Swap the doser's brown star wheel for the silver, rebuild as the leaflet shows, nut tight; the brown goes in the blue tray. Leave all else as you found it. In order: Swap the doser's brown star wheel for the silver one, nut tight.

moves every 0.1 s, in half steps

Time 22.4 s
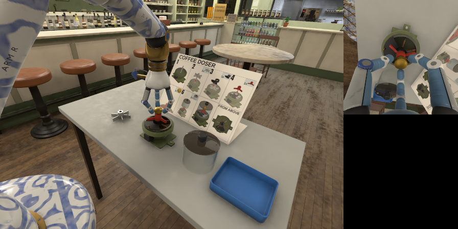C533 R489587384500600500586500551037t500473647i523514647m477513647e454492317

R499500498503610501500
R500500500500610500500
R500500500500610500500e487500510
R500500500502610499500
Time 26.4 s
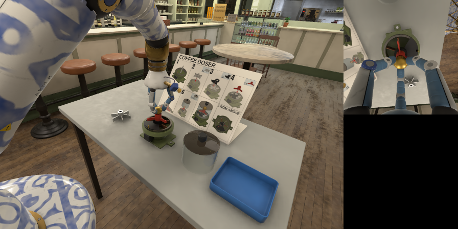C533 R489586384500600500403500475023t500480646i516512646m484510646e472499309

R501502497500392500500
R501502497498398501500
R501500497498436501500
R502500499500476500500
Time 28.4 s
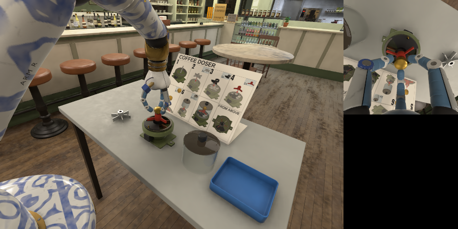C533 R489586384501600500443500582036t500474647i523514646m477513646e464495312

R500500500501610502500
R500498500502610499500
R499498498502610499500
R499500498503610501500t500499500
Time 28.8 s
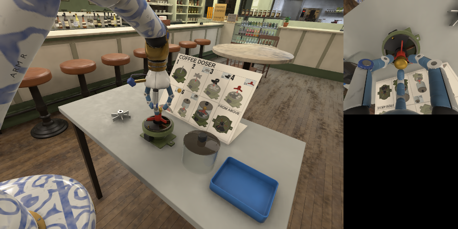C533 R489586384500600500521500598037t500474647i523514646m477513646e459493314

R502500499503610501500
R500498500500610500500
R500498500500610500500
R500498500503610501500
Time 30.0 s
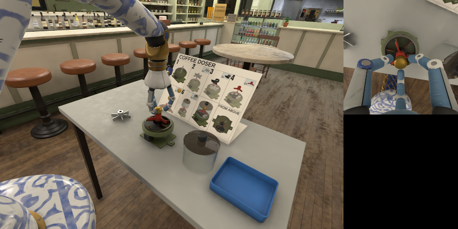C533 R489586384500600500545500411038t500473647i523514646m477513646e446492322

R500500500500604500500t500504499i496497499m504498499
R500500500500590500500t500502500i499499500m501499500
R499500498500554500500t500504500i497498500m503498500
R499498498500516500500t500504501i497498501m503498501
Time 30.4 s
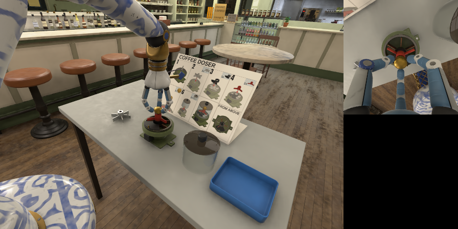C533 R489587384500600500484500401032t500476646i521512646m479512646e443493324

R500498500500488500500t500504500
R500500500500470500500t500499500i496498500m504498500
R500500500499438498500i499500500m505497500
R500500500499408498500t500504498i496498498m504498498
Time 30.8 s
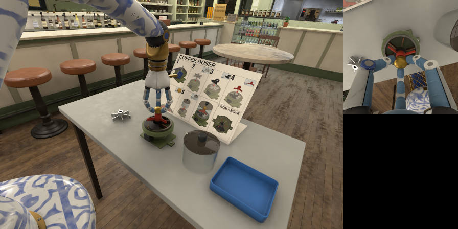C533 R489586384500600500508500400027t500477647i518512647m482510647e444492323

R502500499500394500500t500511496i489493494m511494494
R502500499498390501500t500516494i483488490m517491490
R502498499497390499500t500516493i481487489m519491489e526498485
R500498500499390498500
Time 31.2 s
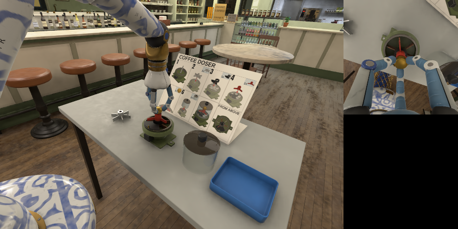C533 R489587384500600499577500437023t500480646i517512646m483508646e448492321

R502498499500390500500i482487490
R500498500498390501500
R500498500498390501500
R500498500498392501500
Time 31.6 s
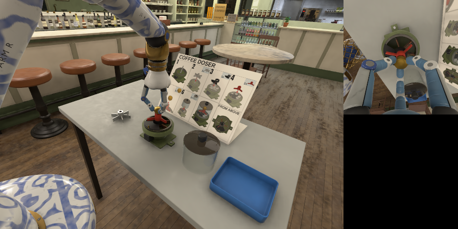C533 R489587384500600500599500513023t500480646i516512646m483508646e453492318

R500498500499392498500
R500498500499390498500
R500498500498390501500
R500498500498390501500
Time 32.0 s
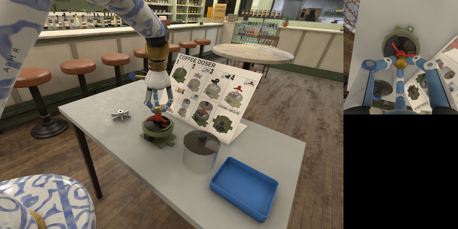C533 R489586384500600500559500581023t500480646i516512646m483508646e457493316

R499498498500390500500m519492490
R497500499499390498500
R497500499497390499500
R499500498497392499500
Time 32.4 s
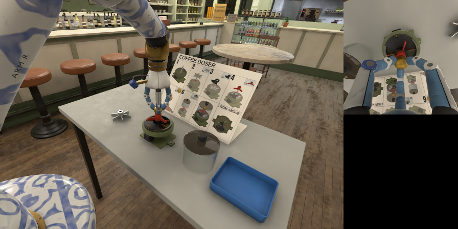C533 R489586384500600500481500598023t500480646i516512646m483509646e461493313

R499500498498392501500
R499500498498390501500
R499500498498390501500e529512486
R499500498500390500500
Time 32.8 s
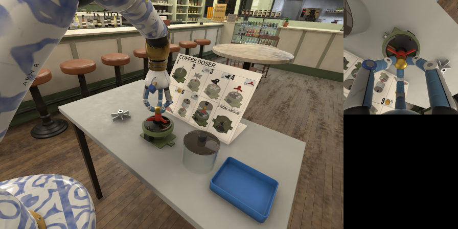C533 R489586384500600500416500553023t500480646i516512646m483509646e466496311

R499500498500390500500m520493490
R499500498497390499500
R499500498497390499500
R499502498498392501500
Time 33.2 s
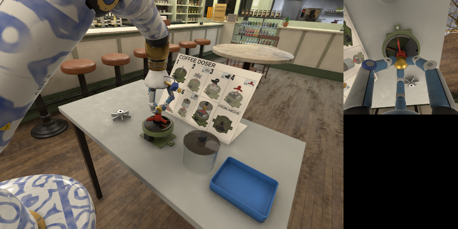C533 R489586384500600500403500475023t500480646i516512646m483509646e472498309

R499502498498392501500
R499502498500398500500
R499502498500434500500
hold
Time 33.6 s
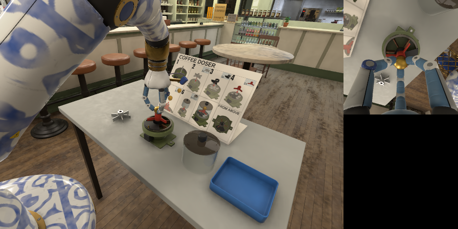C533 R489586384500600500440500420023t500480646i517511646m483509646e476501307

hold
hold
Rt500508497i491494496m510496496
R501502497500506500500t500501500i499500500m501500500
R501502497500518500500t500499500i501500500m499500500
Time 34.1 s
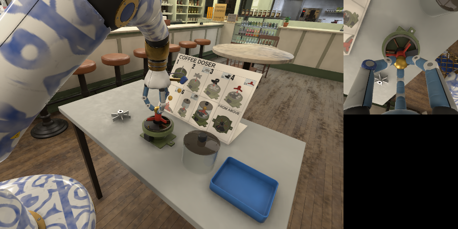C533 R489586384500600500441500420024t500479646i517512647m483509646e476501307

R501502497500534500500t500499500i501501500m499501500
R500502500500566500500t500498499i502501499m499501499e489494504
R500500500500594500500t500498500i502502500m498501500
R500498500500608500500t500495500i504502500m495503500
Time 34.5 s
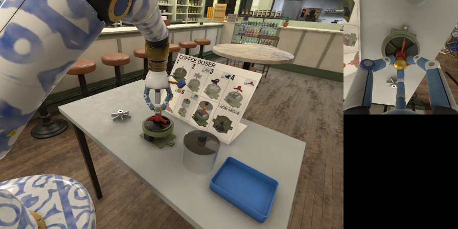C533 R489586384500600500411500454029t500477646i519513646m480511646e474500308

R500496500502610499500m495503500
R500498500502610499500t500498500i503500500m497502500
R500500500503612501500
R500498500503612501500
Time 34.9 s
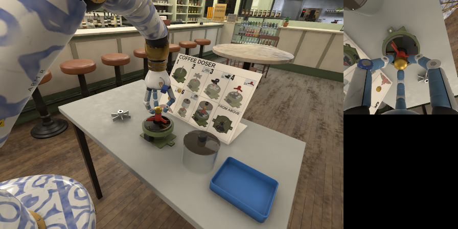C533 R489586384500600500406500534037t500473646i523513646m476514646e468496310

R499498498500610500500
R500498500500608500500
R500500500500610500500
R500500500503610501500
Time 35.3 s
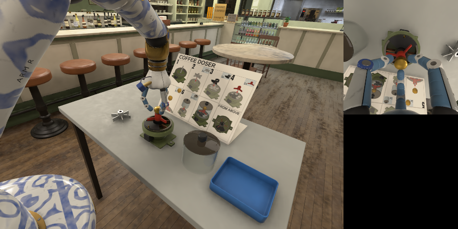C533 R489586384500600500461500592037t500473646i523513646m476514646e462494313

R500498500503610501500
R500498500500610500500
R500498500500610500500
R500500500502610499500
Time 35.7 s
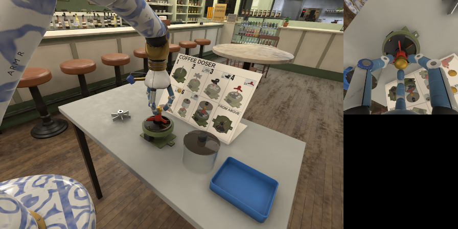C533 R489586384500600500541500591037t500473646i523513646m476514646e457493315

R500500500502610499500
R500500500503610501500
R500498500503610501500
R499498498501610502500
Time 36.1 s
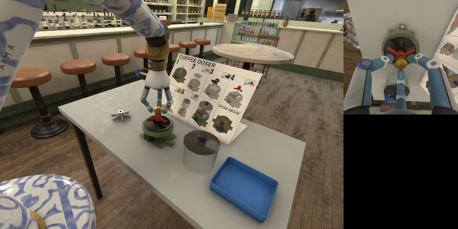C533 R489586384500600500595500532037t500473646i523513646m476514646e453492318

R500498500500610500500
R500500500502610499500
R500500500502610499500
R500498500502610499500e488500507
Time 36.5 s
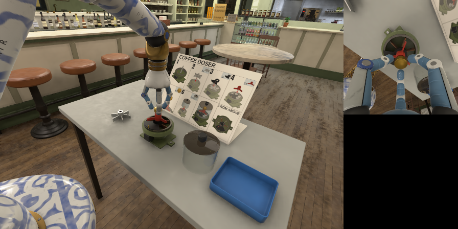C533 R489586384500600500588500453037t500473646i523513646m476514646e449492320

R500498500501610502500
R499500498501610502500
R500500500502608499500t500501500i499499500m502499500
R498500501502602499500t500504499i495497499m505497499
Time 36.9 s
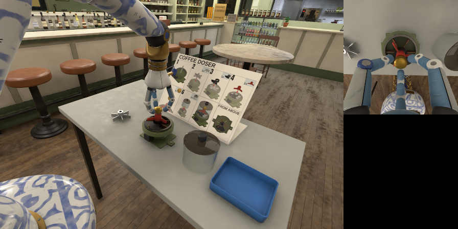C533 R489586384500600500526500403037t500473646i523513646m477514646e446492322

R500500500500590500500t500502500i499499500m501499500
R500500500500554500500t500504500i497498500m504498500
R500500500500514500500t500503501i497498501
R501498497500488500500t500504500m504498500
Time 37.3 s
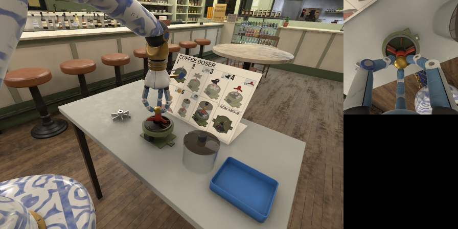C533 R489586384500600500484500401028t500478646i520511646m481511646e444492323

R500498500500472500500t500499500i496498500m504498500
R500500500499438498500t500502499i498499499m501500500
R500500500499406498500t500507497i492495496m508496496
R500500500498394501500t500513495i485490492m515493492
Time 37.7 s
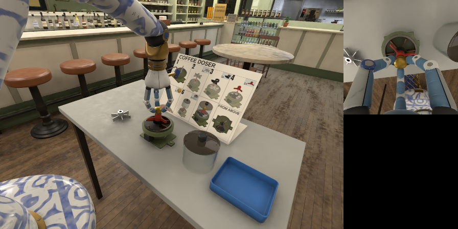C533 R489586384501600500528500404026t500478646i518511647m482510647e445492322

R500500500498392501500t500516493i481487489m519490489
R500500500500390500500i482487489
R500498500500390500500
R500498500497390499500i483486489
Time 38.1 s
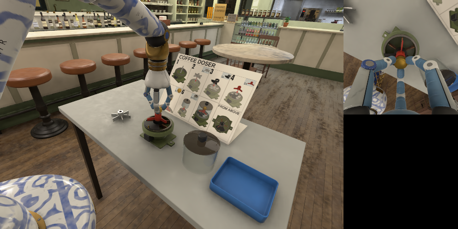C533 R489586384500600500589500454024t500479646i517511646m483510646e449492320

R500498500497390499500
R500498500498390501500
R499500498498390501500
R499500498500390500500
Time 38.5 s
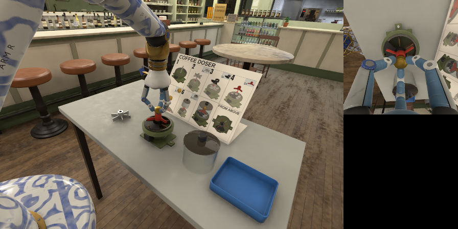C533 R489586384500600500594500533023t500480646i517511646m483510646e453492318

R499500498500390500500
R499500498497392499500
R499500498497392499500
R499500498498390501500
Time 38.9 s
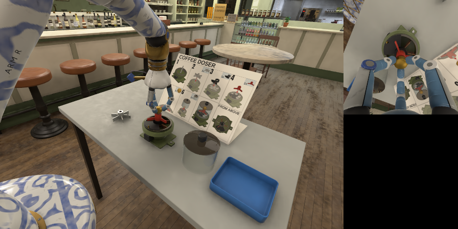C533 R489586384500600500541500591023t500480646i517511646m483510646e457493315

R499500498498390501500
R499500498499390498500i483485489e527506487
R499500498499390498500
R499500498498390501500
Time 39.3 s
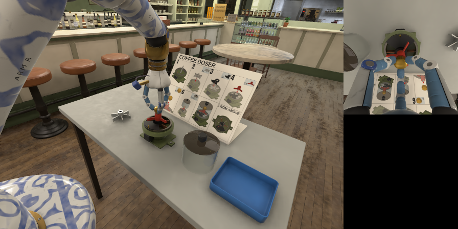C533 R489586384501600500461500592023t500480646i517510646m483510646e462494312

R499500498498390501500
R501500497498392501500
R501500497497392499500
R501500497499390498500
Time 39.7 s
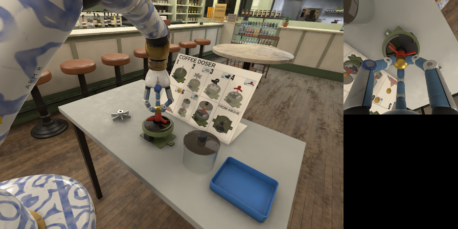C533 R489586384500600500407500536023t500480646i517509646m483510646e467496310

R499502498500390500500
R499502498498390501500
R501502497498390501500
R501502497498390501500
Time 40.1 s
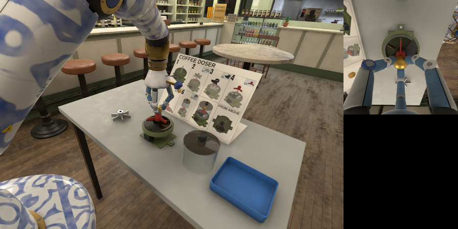C533 R489586384500600500410500456023t500479646i517509646m483510645e473499308

R502502499500398500500e530520487
R500502500500436500500
hold
hold
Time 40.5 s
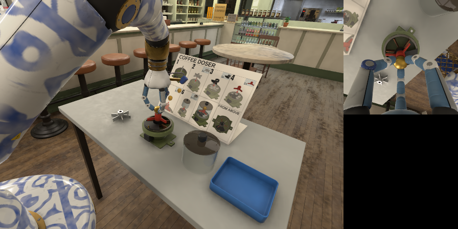C533 R489586384500600500442500419023t500479646i518509646m484510645e477502306

R502502499500500500500i482488489m516490491
hold
hold
R500502500500504500500t500511496i487491493m513493494
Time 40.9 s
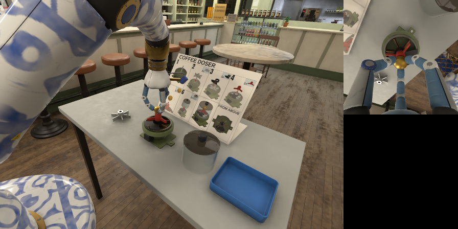C533 R489586384500600500442500419023t500479646i517509646m483510645e477502306

R500502500500508500500t500504499i495497498m504497498
R500502500500518500500t500499500i501500500m499500500
R500502500500534500500t500499500i501501500m499500500
R500502500500564500500t500498500i501501500m498500500
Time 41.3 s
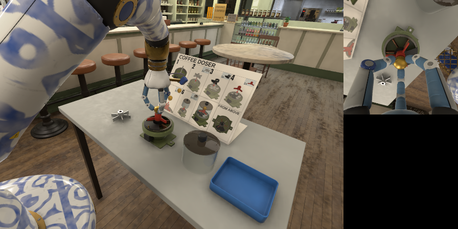C533 R489586384500600500432500427027t500478647i519509646m482511646e476501307

R500500500500594500500t500498500i501501500m498501500
R500498500500608500500t500497500i503502500m497501500
R500498500502610499500m497501500
R502498499502610499500i503502500
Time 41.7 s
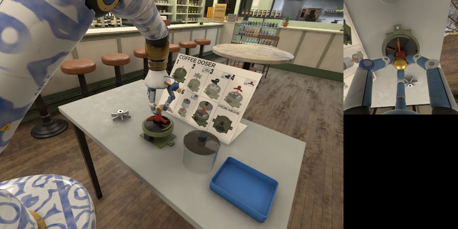C533 R489586384500600500400500493032t500475647i521511646m479512646e470497309

R500498500503610501500t500499500i502502500m498501500
R500498500503608501500t500499500m499501501
R500500500500610500500m499501501
R500498500500610500500
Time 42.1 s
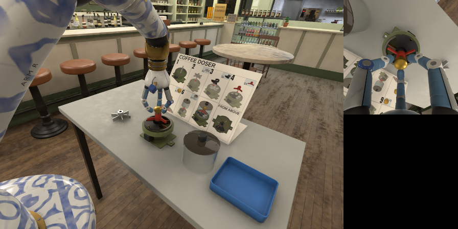C533 R489586384500600500420500560036t500474647i523513646m477513646e465495311

R500498500500610500500
R500498500502608499500
R500500500503608501500
R500500500503610501500
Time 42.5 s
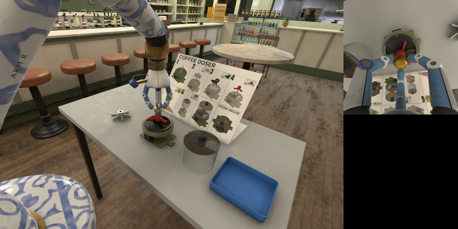C533 R489586384500600500499500600037t500473647i523513646m477513647e460493314

R502498499500610500500
R500498500500608500500
R500500500502606499500t500501500i498500500m501499500
R500500500503602501500t500504499i496498499m505497498
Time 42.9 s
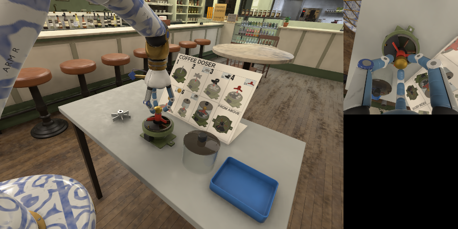C533 R489586384500600500572500570036t500474647i523513646m477513647e455492316

R499498498503592501500t500502500i498499500m502499500e491498505
R500498500500554500500t500505500i496498500m504498500
R500500500500514500500m503498501
R500500500500488500500t500505500i496498500m504498500
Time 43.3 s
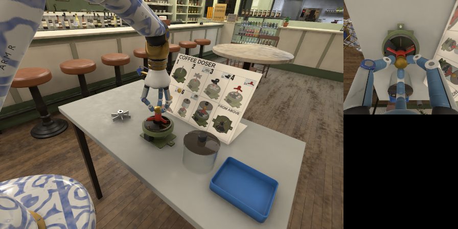C533 R489586384500600500594500534028t500478647i519511646m481511647e454492317

R501500497500470500500t500501500i496498500m500499500
R500500500500440500500t500503499i497498499m504497498
R500500500497410499500t500508496i490493495m511494495
R500500500497394499500t500512494i487490492m516492492
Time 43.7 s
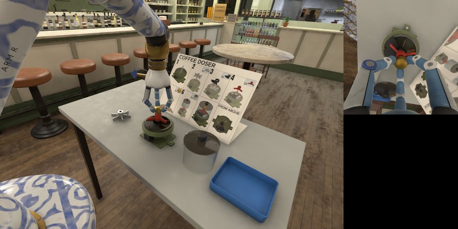C533 R489586384500600500572500570025t500479647i518512647m482509647e456492316

R500500500500390500500t500513494i485489491m517492491
R500500500500392500500t500514493i484489490m519491490
R500500500498392501500i483489490
R500498500497392499500
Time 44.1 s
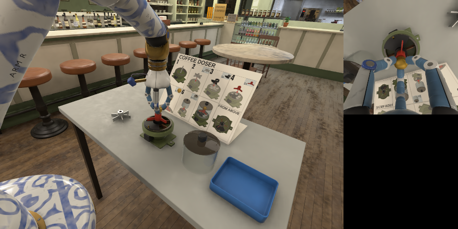C533 R489586384500600500499500600023t500481646i517511646m483510646e460493314

R499498498499392498500
R499500498498390501500
R499500498498390501500
R499500498498392501500
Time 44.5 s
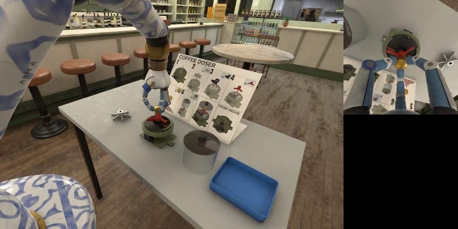C533 R489586384500600500427500568023t500481646i517511646m483509646e465495311

R499500498497392499500e529512486
R499500498497392499500
R499500498498392501500i484488491m519492490
R499500498498392501500
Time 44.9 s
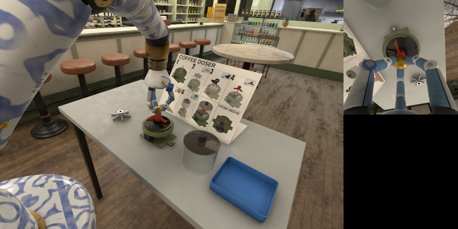C533 R489586384500600500400500504023t500480646i517511646m482509646e471498309

R499500498500392500500
R499500498500392500500
R499500498498400501500
R499496498498436501500
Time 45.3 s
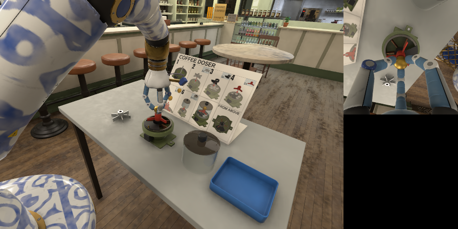C533 R489586384500600500433500426023t500480646i518509646m484510646e476501307

R500492500500476500500
Ri481491490m516490491
Rt500510496i486494493m510493495
hold
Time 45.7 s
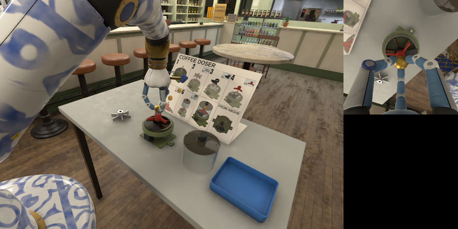C533 R489585384500600500442500419023t500480646i518510646m484510646e476501306

hold
hold
hold
R500500500
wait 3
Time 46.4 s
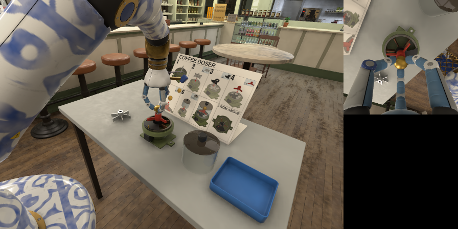C533 R489585384500600500441500419023t500480646i518510646m483510646e476501306

R500480496500504500500
R498462489500510500500
R494462471500520500500
R492476451500530500500
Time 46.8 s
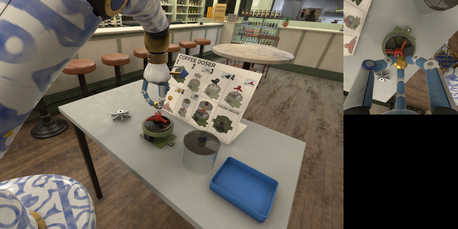C533 R488579381500600500435500424023t500480646i518510646m483510646e474497303

R492492435500536500500t500512495i485492492m514492493
R489502430500536500500t500513494i484490491m515491492
R490512432500536500500t500514494i482489490m517490491
R491520433498536501500
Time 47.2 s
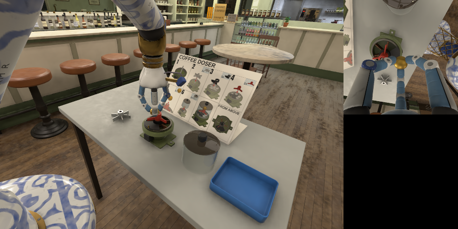C533 R486580367501600501417501444023t500480646i518510646m483510646e466489293

R491530438498538501500
R493538444500538500500
R492546451500536500500
R494554457499536503500
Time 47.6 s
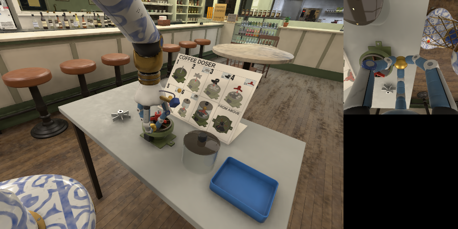C533 R485588355501600500405501469023t500480646i518510646m484510646e461485288

R495560468499536503500
R496564474500536500500
R496566481500536500500
R497566488500536500500
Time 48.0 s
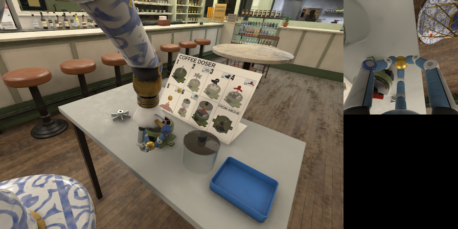C533 R484602349500600500400500496023t500480646i518509646m484510646e464487290

R498562492499534498500t500515493i481490489m516490491
R500554496501528497500
R499544498502518499500
R499538498t500511495i486492493m512493494
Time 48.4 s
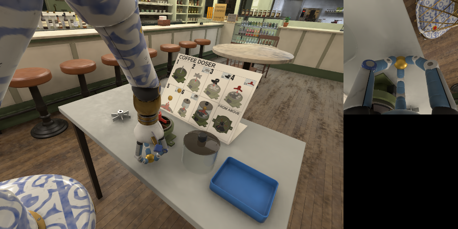C533 R484614348500600500401500516023t500480646i518510646m483509646e468491296

R500522500t500504498i495497498m504498498
Rt500499500i501500500m500501500
Rt500499500i501500500m499501500
Rt500498500i502501500m499501500
